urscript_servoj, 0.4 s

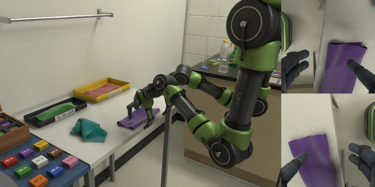R joints -26 -2 117 -26 -68 -150, 518 -77 38, 23 0 -97, -97 10 -23, 77, tips 0 -47 146, 12 46 147, -12 46 147. L joints -21 -3 119 -22 -67 -154, 517 103 38, 23 0 -97, 97 8 23, 71, tips 0 44 145, 12 -43 147, -12 -44 147. Torso joints 610. Base. Camera -14 890 549, 51 -77 -37, -83 -56 2
servoj([-0.4452, -0.0307, 2.0479, -0.4472, -1.1949, -2.6114]) # right
rq_move(100) # right
set_thumb([0.000, -0.047, 0.146]) # right
set_index([0.012, 0.046, 0.147]) # right
set_middle([-0.012, 0.046, 0.147]) # right
servoj([-0.3731, -0.0607, 2.0829, -0.3776, -1.1686, -2.6930]) # left
rq_move(112) # left
set_thumb([0.000, 0.044, 0.145]) # left
set_index([0.012, -0.043, 0.147]) # left
set_middle([-0.012, -0.044, 0.147]) # left
set_torso([0.610])
set_base([0.000, 0.000, 0.0000])

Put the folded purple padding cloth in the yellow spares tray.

servoj([-0.5018, -0.1574, 2.0228, -0.6528, -0.9359, -2.4005]) # right
rq_move(97) # right
set_thumb([0.000, -0.049, 0.146]) # right
set_index([0.012, 0.047, 0.147]) # right
set_middle([-0.012, 0.047, 0.147]) # right
servoj([-0.4203, -0.1924, 2.0617, -0.5629, -0.8853, -2.5015]) # left
rq_move(110) # left
set_thumb([0.000, 0.045, 0.145]) # left
set_index([0.012, -0.044, 0.147]) # left
set_base([0.000, 0.000, 0.0004])
